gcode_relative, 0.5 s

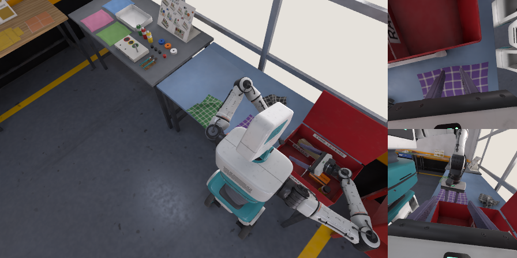R 345 -125 214, 2 94 -34, 100 -2 0, 100. L 351 51 42, 0 0 -100, -99 13 0, 46. Base. Camera -379 -138 1489, 30 39 -87, 69 -72 -8

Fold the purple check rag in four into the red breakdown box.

T2 G91 G1 X1.3 Y2.0 Z-32.0
